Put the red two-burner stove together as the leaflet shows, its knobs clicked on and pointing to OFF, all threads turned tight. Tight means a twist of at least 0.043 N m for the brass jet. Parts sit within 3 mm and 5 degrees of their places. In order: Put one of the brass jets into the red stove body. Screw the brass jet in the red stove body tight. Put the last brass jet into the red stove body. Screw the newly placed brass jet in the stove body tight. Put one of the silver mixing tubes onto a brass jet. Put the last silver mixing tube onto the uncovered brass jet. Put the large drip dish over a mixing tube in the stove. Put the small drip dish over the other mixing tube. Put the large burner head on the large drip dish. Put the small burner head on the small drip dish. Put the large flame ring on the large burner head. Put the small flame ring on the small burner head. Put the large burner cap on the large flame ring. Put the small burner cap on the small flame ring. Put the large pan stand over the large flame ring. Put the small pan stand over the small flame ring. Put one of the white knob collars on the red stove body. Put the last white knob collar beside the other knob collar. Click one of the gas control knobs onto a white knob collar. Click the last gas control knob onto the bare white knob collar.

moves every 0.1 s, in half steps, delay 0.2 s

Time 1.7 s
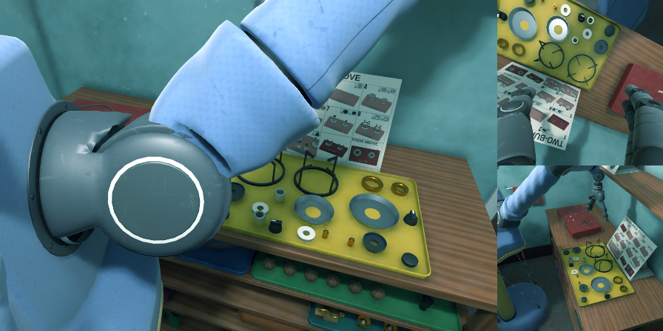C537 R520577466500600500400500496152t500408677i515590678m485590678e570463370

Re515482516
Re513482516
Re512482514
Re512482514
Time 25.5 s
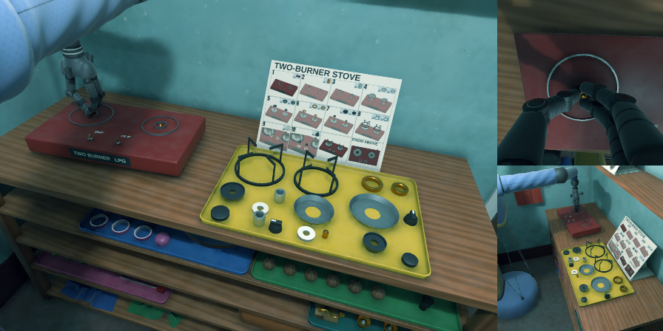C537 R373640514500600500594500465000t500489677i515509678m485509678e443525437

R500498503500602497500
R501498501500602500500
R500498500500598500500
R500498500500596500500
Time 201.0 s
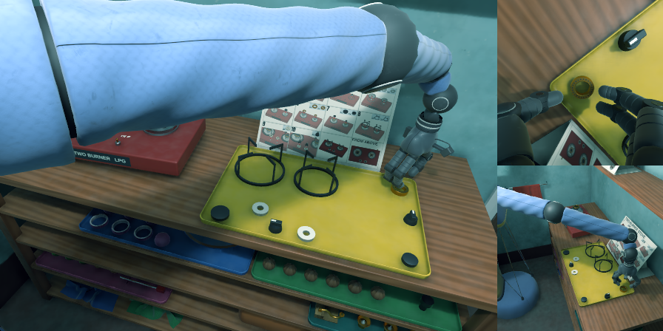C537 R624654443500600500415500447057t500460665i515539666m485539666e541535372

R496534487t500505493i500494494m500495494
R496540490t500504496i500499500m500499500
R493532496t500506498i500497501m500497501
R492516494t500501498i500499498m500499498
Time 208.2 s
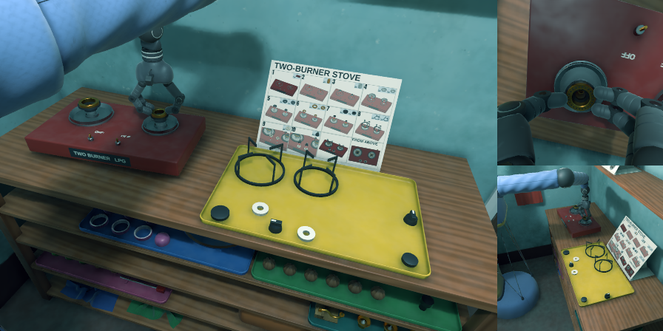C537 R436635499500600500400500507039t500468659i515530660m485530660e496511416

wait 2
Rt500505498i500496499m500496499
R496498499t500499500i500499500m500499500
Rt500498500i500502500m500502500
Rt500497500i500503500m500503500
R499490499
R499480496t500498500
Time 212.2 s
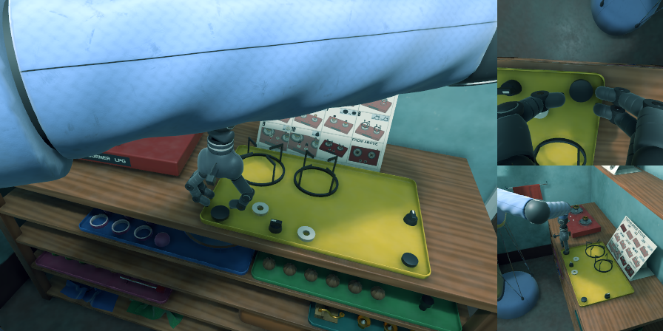C537 R489653413500600500405500531046t500465659i515533660m485533660e555519343

hold
hold
R499518504
R500538506500502500500
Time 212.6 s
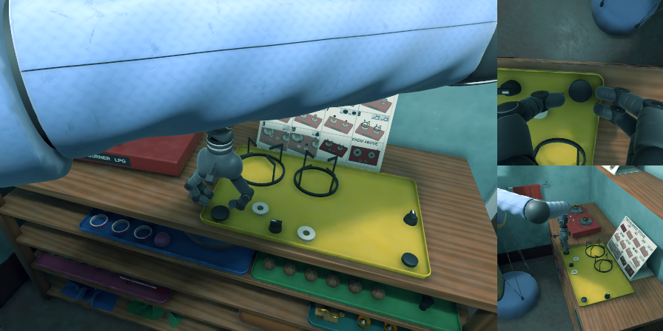C537 R488653413500600500405500531046t500465659i515533660m485533660e555519343

R499542504
R499532501
R496518499e499506504
hold
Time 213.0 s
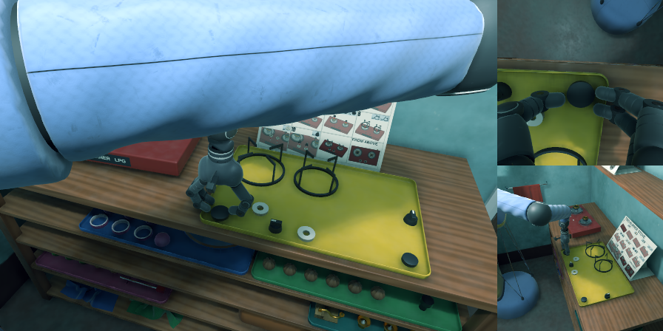C537 R489661414500600500405500532046t500465659i515533660m485533660e555523346

hold
hold
Rt500503500i500496500m500496500
Ri500495500m500495500
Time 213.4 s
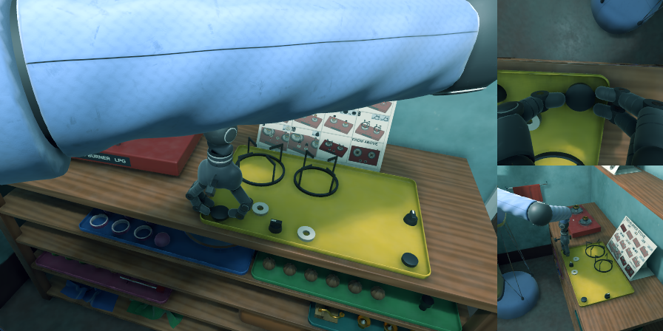C537 R488662414500600500405500532046t500465659i515533660m485533660e554524347

Rt500504500i500495500m500495500
Rt500501500i500495500m500499500
Rt500503499i500498499m500498499
Rt500506498i500496498m500496498
Rt500510496i500493497m500493497
hold
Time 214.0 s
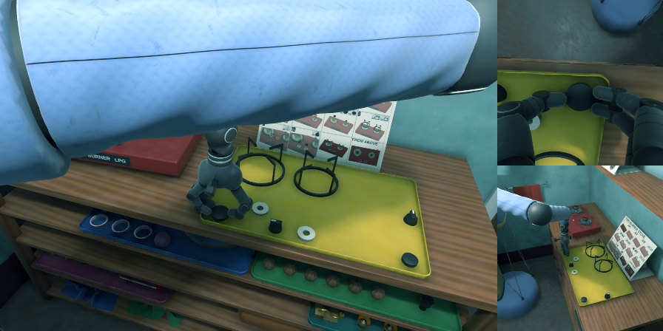C537 R489662414500600500405500532040t500467659i515530661m485530660e554524346

Rt500510496i500492497m500492497
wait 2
R494480503
R487460510
R466450525500498500500
R445450544500496500500
R425450561499494499500e463478582
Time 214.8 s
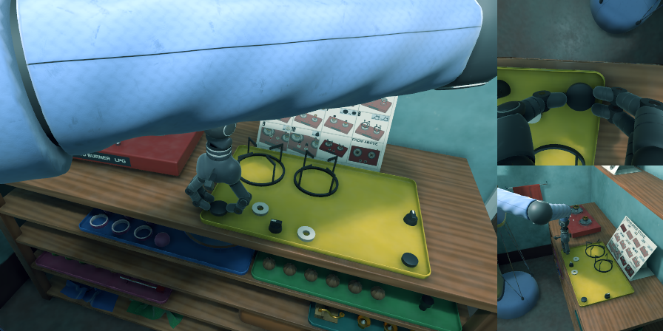C537 R487657416500600501405500532040t500467659i515530661m485530660e554522347

R414450572499494499500e452474599
R408450578499494499500e442476603
R408452578500494500500e439476598
R407462576500494500500e439486592
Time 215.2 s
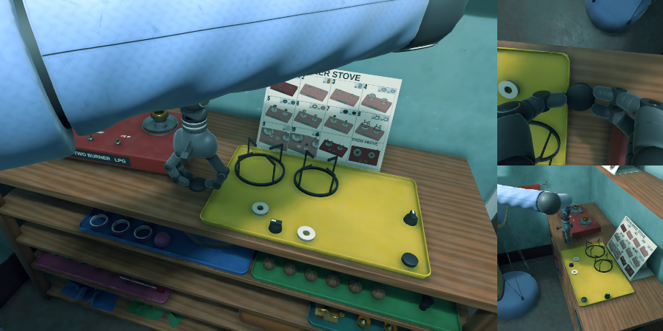C537 R471647430500600500404500528040t500467659i515530661m485530660e546517364

R407460579500494500500e431482592
R405470578500494500500e425490589
R404472579501494501500e421492585
R404472582501494501500
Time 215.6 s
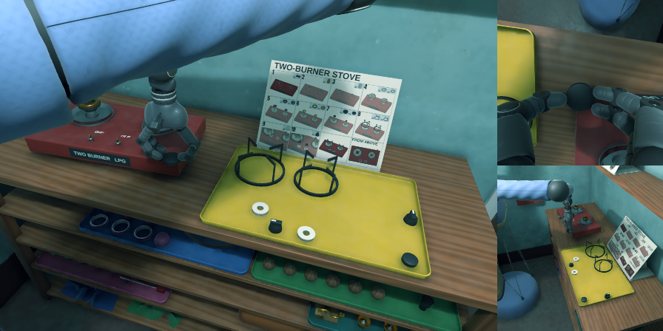C537 R451640447501600500403501524040t500467659i515530661m485530660e531512385

R403476581500494500500
R404478579501494499500e412496574
R402478581503494500500e408496569
R404480579503494500500e408500564
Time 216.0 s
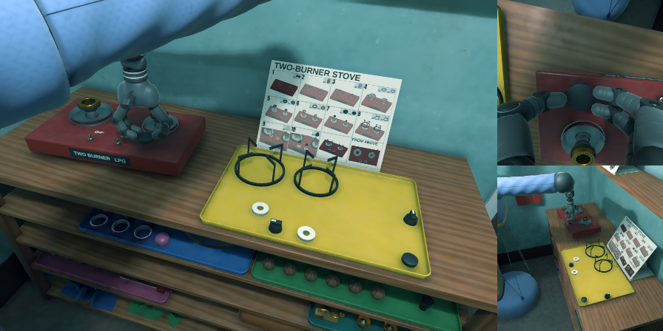C537 R430634465500600499402500519040t500467659i515530661m485530660e513510404

R403480581503494500500e402498561
R403482581503494500500e398496557
R403482581501494501500e388496555
R405486578500494500500e381472548
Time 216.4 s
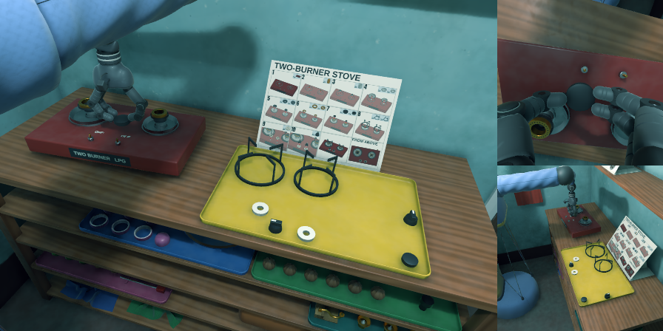C537 R409631483500600500401500515040t500467659i515530661m485530660e492509419

R410488576503494500500e377476544
R418490571504494499500e391498535
R427494562503496500500e404512528
R441498551503496500500
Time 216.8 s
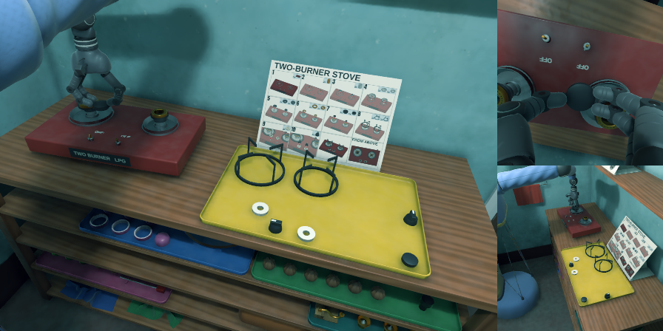C537 R389628501500600499401500510040t500467659i515530661m485530660e466504430

R452500540
R465498527
R477498517
R486498511501498501500
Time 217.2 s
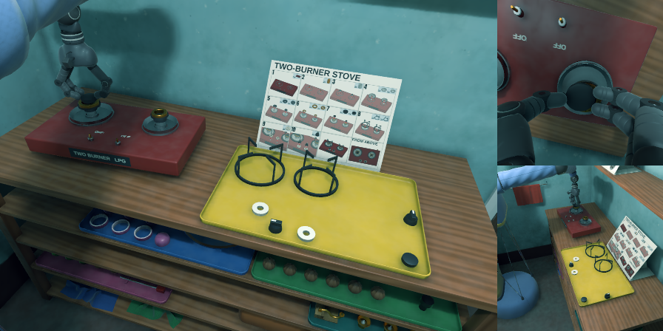C537 R376628511501600499400501508040t500467659i515530661m485530660e447506435

R490498507
hold
hold
hold
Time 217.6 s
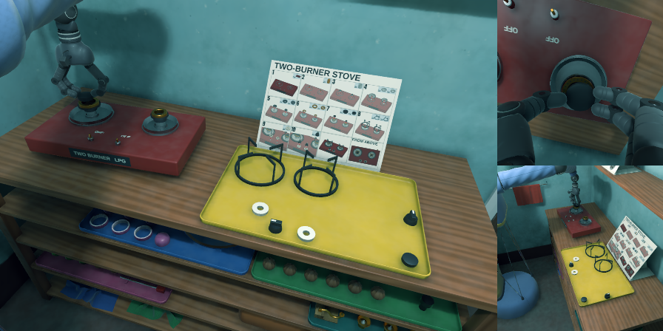C537 R373629514500600500400500507040t500467659i515530661m485530660e442507436

R499496499501500499500
hold
hold
hold
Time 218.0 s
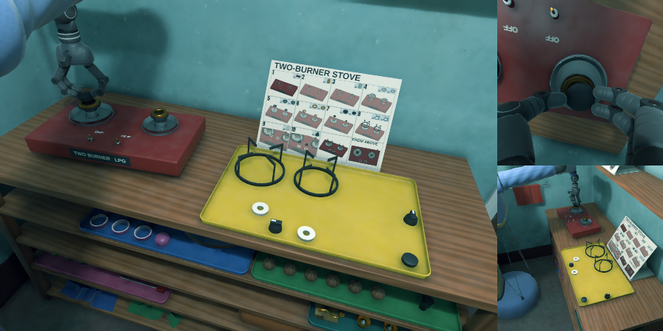C537 R373629514500600500400500507040t500467659i515530661m485530660e442507436

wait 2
R500498497
R501498496
hold
R499496499
hold
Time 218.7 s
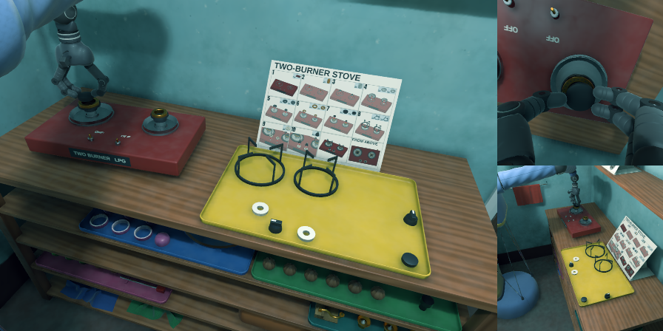C537 R374629514501600500400501507040t500467659i515530661m485530660e442507436

R499498499
R503504497
R506512497
R504516499
